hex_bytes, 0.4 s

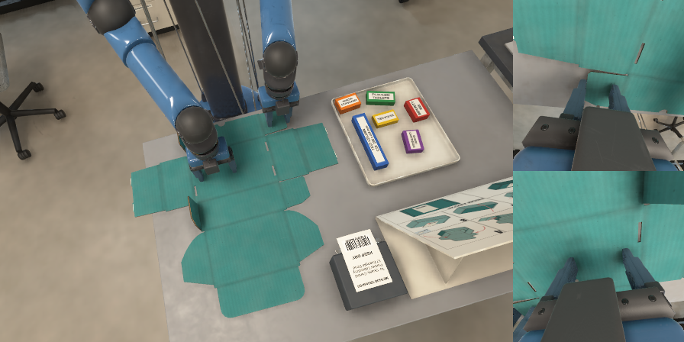R -183 791 375, 0 100 0, -97 0 -24, 79. L -17 785 526, -6 100 -2, -97 -6 -24, 41. Base. Camera 805, -9 90 42, 100 10 0

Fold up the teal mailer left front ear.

80080080080080080026780B86E703800800800931800800800
